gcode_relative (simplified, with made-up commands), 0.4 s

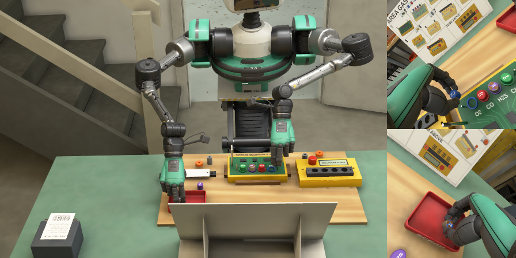R 706 -248 38, 1 2 -100, 100 0 1, 12, tips 15 31 124, 24 58 125, 6 58 126, -10 43 56, -22 42 51. L 585 64 99, 1 1 -100, -100 7 -1, 12, tips 15 -33 124, 23 -60 125, 7 -60 125, -10 -42 57, -21 -40 52. Base. Camera 2077 -63 1151, -85 -8 -53, -6 100 -6

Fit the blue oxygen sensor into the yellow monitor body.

T1 G91 G1 X0.0 Y0.0 Z0.0 A0.0 B0.0 C0.0 S0.0
T2 G91 G1 X-14.1 Y-10.8 Z-18.0 A-0.2 B-0.1 C-7.0 S0.0
